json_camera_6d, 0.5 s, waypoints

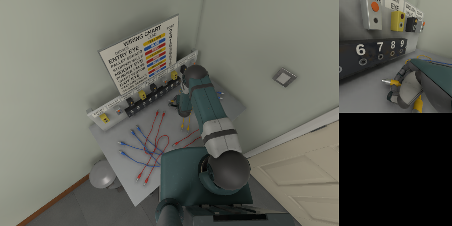R 22 -87 1116, -52 12 85, 42 -83 37, 5, tips 18 31 106, 18 59 108, 7 43 69. Camera 941, 0 -47 -88
{"arm": {"position": [0.022, -0.087, 1.116], "rotation": [-0.749, -0.543, -0.379, 0.416, -0.831, 0.369], "gripper": 0.005, "thumb": [0.018, 0.031, 0.106], "index": [0.018, 0.059, 0.108], "middle": [0.007, 0.043, 0.069]}}

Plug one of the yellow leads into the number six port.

{"arm": {"position": [0.021, -0.088, 1.116], "rotation": [-0.581, -0.628, -0.517, 0.529, -0.775, 0.346], "gripper": 0.004, "thumb": [0.018, 0.031, 0.106], "index": [0.018, 0.058, 0.107], "middle": [0.007, 0.043, 0.071]}}
